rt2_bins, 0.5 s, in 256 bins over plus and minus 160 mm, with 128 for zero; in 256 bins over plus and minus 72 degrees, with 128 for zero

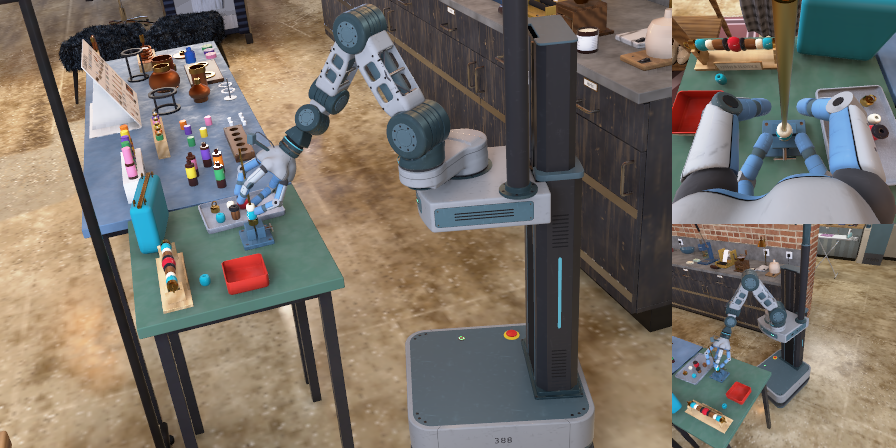R 604 47 118, 70 21 -68, -26 -81 -52, 54, tips 0 -36 158, 36 0 157, 0 36 157, -37 0 158. Base. Camera 173 1872 1013, 10 -87 -47, -99 -5 -12

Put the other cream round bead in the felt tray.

0 133 129 128 128 128 128 169 128 128 128 128 128 128 128 128 128 128 128 128 128 128 128
